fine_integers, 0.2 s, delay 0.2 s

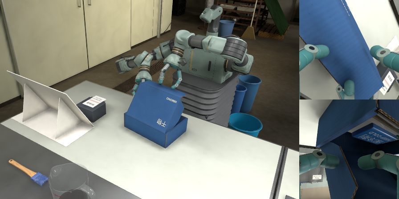R 498 -130 133, 64 45 -63, -26 89 37, 29, tips 0 -24 133, 19 12 132, -18 11 132. L 460 -19 242, 57 1 -82, 82 1 57, 71, tips 0 44 147, 38 -20 146, -37 -21 146. Base. Camera 1439 616 803, -70 -52 -49, -61 79 4
49849,-13029,13346,-1340,23121,5893,2939,0,-2445,13278,1942,1160,13231,-1766,1138,13213,45980,-1894,24218,18615,18879,5911,7095,0,4426,14663,3794,-2043,14642,-3748,-2123,14583,0,0,0

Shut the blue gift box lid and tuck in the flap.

45015,-13127,12592,-1636,24490,7645,4082,0,-2645,13278,2345,1347,13292,-2966,1538,13213,45948,-1930,24171,18616,18885,5900,7276,0,4426,14605,3794,-2343,14642,-3780,-2166,14692,2,14,0
